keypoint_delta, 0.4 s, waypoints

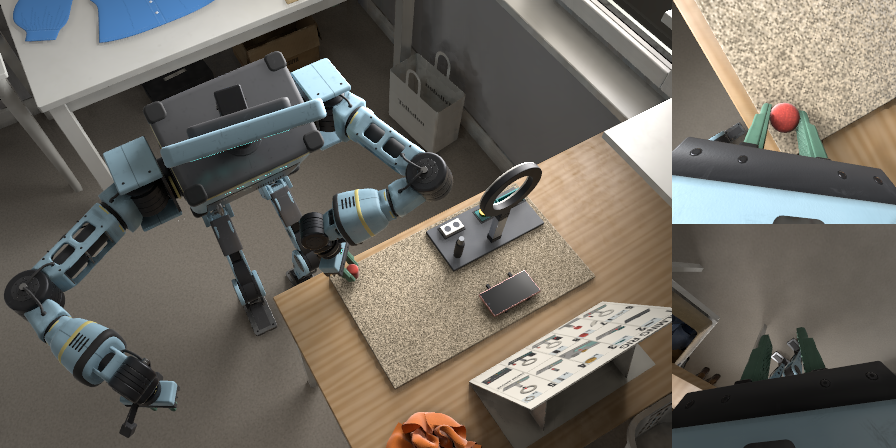R -470 1389 351, 0 100 0, -100 0 4, 34. L -37 1475 724, 41 91 -9, -21 0 -98, 33. Base. Camera 2267, -5 86 51, 100 5 0

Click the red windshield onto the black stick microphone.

R500500500 L537450504508500535493500471 B500500500
